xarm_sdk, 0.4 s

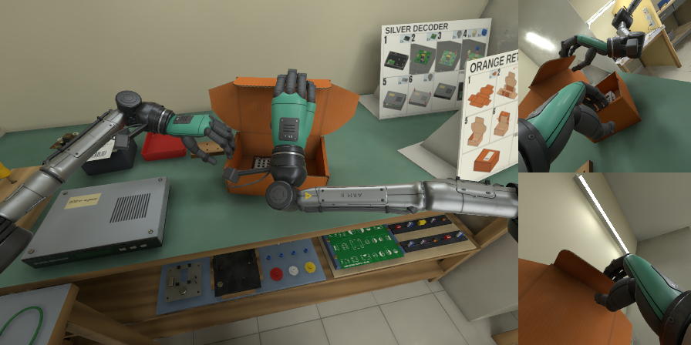R 612 14 228, 100 -1 -5, 5 1 100, 35, tips 15 24 125, 19 73 124, 3 73 125, -12 74 121, -28 72 110. L 564 162 84, 2 -51 -86, -2 86 -51, 36, tips 15 -22 124, 21 -73 125, 4 -72 125, -13 -73 122, -28 -75 109. Base. Head 7 34. Camera 162 11 436, 71 10 -70, 12 -99 -2
right.set_servo_cartesian([611.7, 13.6, 228.1, 92.8, 0.5, 89.2])
right.set_gripper_position(308)
right.move_thumb(14.9, 23.6, 124.6)
right.move_index(18.7, 73.2, 124.4)
right.move_middle(3.4, 73.5, 124.6)
right.move_ring(-12.2, 73.8, 121.1)
right.move_little(-27.8, 71.7, 109.8)
left.set_servo_cartesian([564.2, 161.6, 84.3, -149.3, 0.4, -178.7])
left.set_gripper_position(317)
left.move_thumb(15.2, -21.6, 124.1)
left.move_index(20.6, -72.5, 125.4)
left.move_middle(4.1, -72.4, 125.2)
left.move_ring(-12.9, -73.4, 121.7)
left.move_little(-27.6, -75.0, 109.3)
base.move(0.0, 0.0, 0.0)
head.move(6.9, 34.5)

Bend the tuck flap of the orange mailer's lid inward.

right.set_servo_cartesian([563.4, -24.2, 234.0, 103.3, -2.3, 97.7])
right.set_gripper_position(328)
right.move_thumb(15.4, 20.8, 124.6)
right.move_index(21.4, 72.9, 125.6)
right.move_middle(3.8, 73.5, 125.6)
right.move_ring(-12.2, 72.6, 121.7)
right.move_little(-27.9, 76.9, 108.8)
left.set_servo_cartesian([566.0, 169.1, 125.3, -147.5, -5.2, -170.5])
left.set_gripper_position(313)
left.move_thumb(15.3, -21.3, 124.1)
left.move_index(21.6, -71.5, 125.4)
left.move_middle(4.1, -71.1, 125.2)
left.move_ring(-12.9, -73.2, 121.7)
left.move_little(-27.6, -74.9, 109.3)
base.move(0.0, 0.1, 0.0)
head.move(6.8, 34.4)
